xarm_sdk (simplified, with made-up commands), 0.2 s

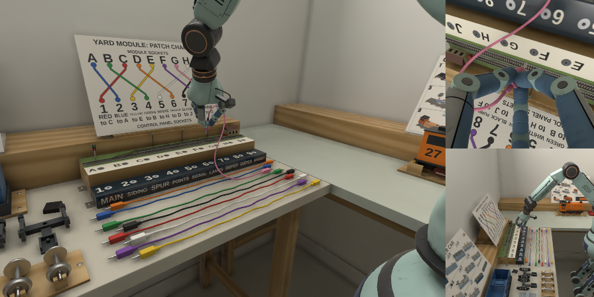R 578 -47 150, 36 -29 -89, 37 92 -15, 3, tips 0 -12 146, 2 1 143, -11 8 146. Base. Camera -39 349 326, 76 -56 -33, -58 -81 4
arm.set_servo_cartesian([577.6, -46.5, 149.6, -170.4, 25.8, 162.0])
arm.set_gripper_position(18)
arm.move_thumb(0.0, -11.6, 145.6)
arm.move_index(2.3, 1.4, 142.8)
arm.move_middle(-11.5, 8.2, 145.7)
base.move(0.0, 0.0, 0.0)

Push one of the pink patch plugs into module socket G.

arm.set_servo_cartesian([593.8, -87.3, 142.7, -165.2, 29.9, 167.5])
arm.set_gripper_position(0)
arm.move_thumb(0.0, -2.9, 140.9)
arm.move_index(-0.9, -0.6, 140.9)
arm.move_middle(-2.1, -0.6, 139.4)
base.move(0.1, 0.0, 0.0)
